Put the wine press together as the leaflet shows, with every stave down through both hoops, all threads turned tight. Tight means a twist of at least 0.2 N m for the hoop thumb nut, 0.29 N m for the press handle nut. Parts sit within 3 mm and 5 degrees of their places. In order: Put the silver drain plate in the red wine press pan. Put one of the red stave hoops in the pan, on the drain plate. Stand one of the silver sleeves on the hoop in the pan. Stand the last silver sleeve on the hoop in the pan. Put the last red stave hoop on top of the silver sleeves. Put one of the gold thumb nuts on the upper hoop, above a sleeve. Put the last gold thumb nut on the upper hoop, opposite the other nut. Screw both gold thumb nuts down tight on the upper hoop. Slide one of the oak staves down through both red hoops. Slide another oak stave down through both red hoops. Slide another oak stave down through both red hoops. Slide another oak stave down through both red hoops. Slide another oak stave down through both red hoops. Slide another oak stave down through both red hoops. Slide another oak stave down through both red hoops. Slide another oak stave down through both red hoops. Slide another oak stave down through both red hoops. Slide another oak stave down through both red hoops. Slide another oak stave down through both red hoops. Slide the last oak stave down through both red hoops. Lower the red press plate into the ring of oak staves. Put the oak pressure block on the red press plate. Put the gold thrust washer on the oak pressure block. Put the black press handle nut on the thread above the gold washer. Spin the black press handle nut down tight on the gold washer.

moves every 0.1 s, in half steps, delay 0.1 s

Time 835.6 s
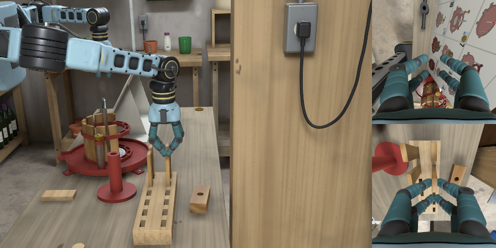C519 R483607517501600500600499500004t519491630i519511631m481506630r481496630e423534471 L415592668500600500599500517021t518519631i519482631m481481631r481519631e345535698

R500378500500480500500e493458495
R499370502500476500500e496456501
R497370509499472502500e501458509
R485380531499470502500e507460517
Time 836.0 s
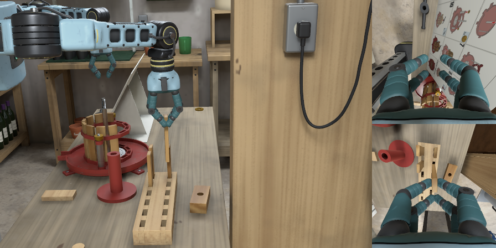C519 R483585518501600500599499513004t519491630i519511631m481506630r481496630e422526470 L415592668500600500599500517021t518519631i519482631m481481631r481519631e345534698

R472396556499468502500e512462526
R456428584499466502500e517470531
R447456602499466502500e522476540
R441480613500464500500e526484545
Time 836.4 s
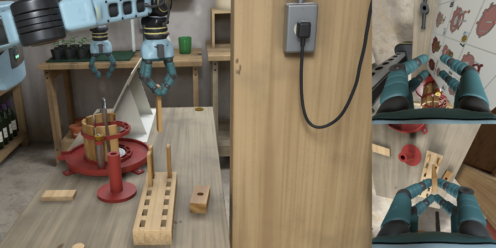C519 R477570530501600500594499533004t519491630i519511631m481506630r481496630e424520475 L415592668500600500599500517021t518519631i519482631m481481631r481519631e345534698

R440492615500464500500e528484552
R438500616502464501500
R438500616502464501500
R437500618502462501500
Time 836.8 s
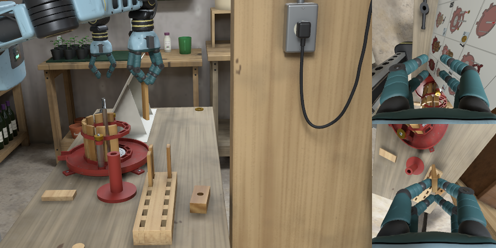C519 R467569551501600500585499553004t519491630i519511631m481506630r481496630e429518484 L415592668500600500599500517021t518519631i519482631m481481631r481519631e345534698

R437500618502464501500
R437500618502466501500e525490585
R438502616502468501500e521488592
R438502616502468501500e515490595
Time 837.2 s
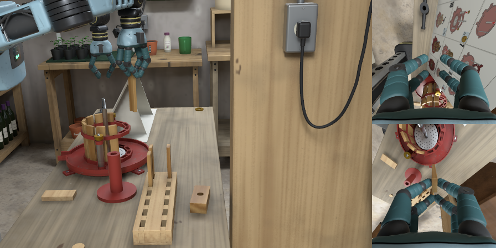C519 R456569572501600500572500570004t519491630i519511631m481506630r481496630e434516499 L415592668500600500599500517021t518519631i519482631m481481631r481519631e345534698

R438504616502470501500e512496600
R437512613502472501500e506504602
R442526605502474501500e502512596
R456546578502478501500e502522573
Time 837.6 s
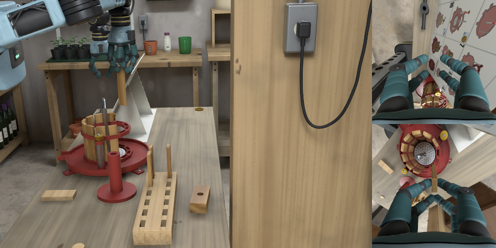C519 R445572593500600499558500581004t519491630i519511631m481506630r481496630e435516517 L415592668500600500599500517021t518519631i519482631m481481631r481519631e345534698

R473558546502484501500
R487546519
hold
R499506497
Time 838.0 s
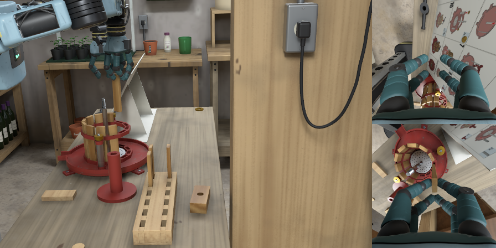C519 R442579599500600499552501585004t519491630i519511631m481506630r481496630e436519523 L415592668500600500599500517021t518519631i519482631m481481631r481519631e345534698

R499500497503500499500
hold
hold
hold
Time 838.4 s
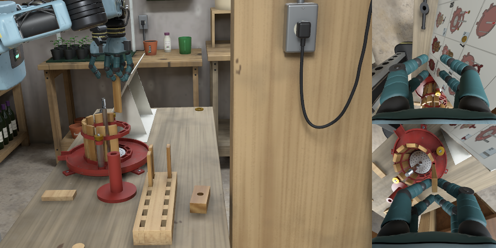C519 R442580599500600500552499585004t519491630i519511631m481506630r481496630e436519523 L415592668500600500599500517021t518519631i519482631m481481631r481519631e345534698

hold
R499498496
hold
R498498495
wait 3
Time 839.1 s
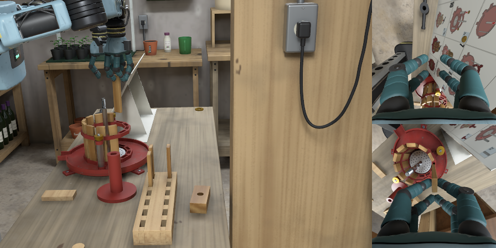C519 R442580599500600500552499585004t519491630i519511631m481506630r481496630e436519522 L415592668500600500599500517021t518519631i519482631m481481631r481519631e345534698

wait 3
R497518497503500499500
R498538495503500497500
R498548495
R498544495
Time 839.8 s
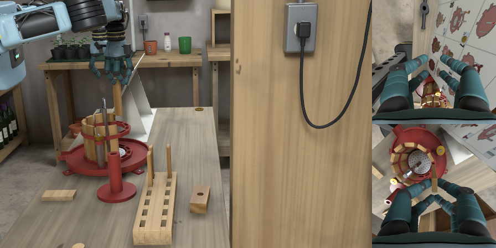C519 R442585599502600502552498585004t519491630i519511631m481506630r481496630e436522522 L415592668500600500599500517021t518519631i519482631m481481631r481519631e345534698

R499532497
R499524497
R499520497
R497518497
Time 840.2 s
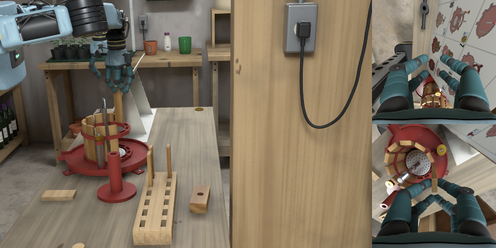C519 R442590599502600502552498585004t519491630i519511631m481506630r481496630e437524522 L415592668500600500599500517021t518519631i519482631m481481631r481519631e345534698

R497512497
hold
hold
hold
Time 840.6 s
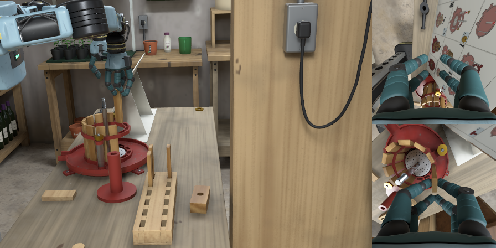C519 R442592599502600502552498585004t519491630i519511631m481506630r481496630e437525522 L415592668500600500599500517021t518519631i519482631m481481631r481519631e345534698

R498522499e500506506
R498544499e501518509
R498566499e502528507
R499570497e502532507
R499566497
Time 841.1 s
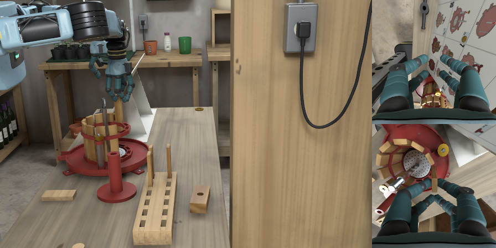C519 R442600599501600502552498585004t519491630i519511631m481506630r481496630e437529523 L415592668500600500599500517021t518519631i519482631m481481631r481519631e345534698

R499554497
R499532497
R497514497
hold
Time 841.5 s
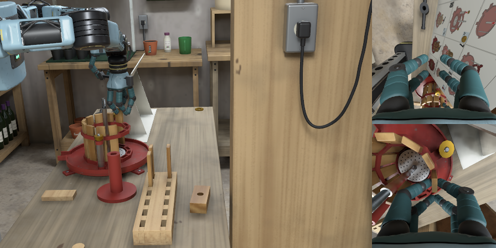C519 R442609599501600502552498585004t519491630i519511631m481506630r481496630e437533524 L415592668500600500599500517021t518519631i519482631m481481631r481519631e345535698

hold
hold
R499506497
R497516497
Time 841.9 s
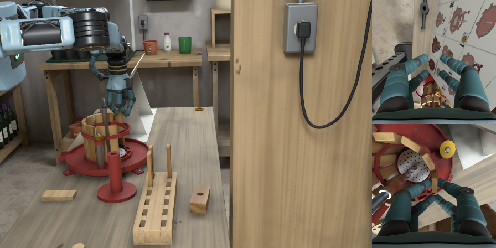C519 R442609599502600502552498585004t519491630i519511631m481506630r481496630e437533524 L415592668500600500599500517021t518519631i519482631m481481631r481519631e345535698

R497522497
R497520497
R499512497t500512495i500479489
R499506497
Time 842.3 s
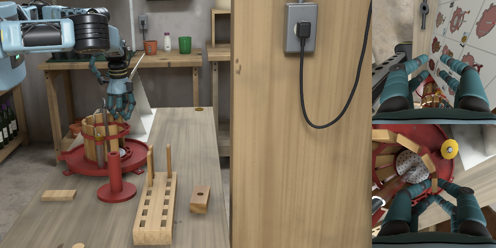C519 R442613599502600502552498585004t519491630i519511631m481506630r481496630e437535525 L415592668500600500599500517021t518519631i519482631m481481631r481519631e345535698

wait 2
Rt500509496i500484493m500486493r500514493
Rt500503499i500494498m500495498r500505498
Rt500499500i500501500m500501500r500499500
Rt500497500i500503500m500503500r500497500
Rt500495500i500505500m500505500r500495500
Rt500493500i500507500m500508500r500490500
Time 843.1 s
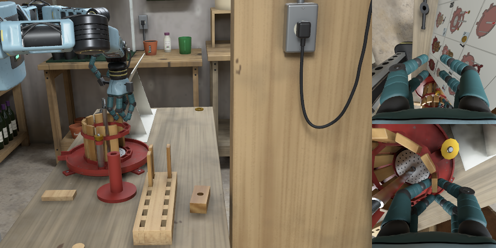C519 R442613599502600502552498585009t519488631i519514631m481508631r481493631e437535525 L415592668500600500599500517021t518519631i519482631m481481631r481519631e345535698

Rt500495500i500505500
Ri500501500m500506500
R499496497
R499478497r500498500
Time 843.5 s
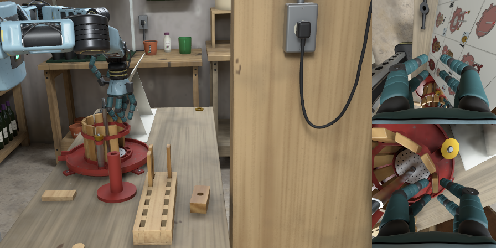C519 R442613599502600502552498585019t519483631i519518631m481516631r481484631e437535525 L415592668500600500599500517021t518519631i519482631m481481631r481519631e345535698

R503460492i500500501m500502500r500498500
R529452478502508501500i500501500
R560456462502518501500t500499500e503474467
R591470445500526500500e503484461
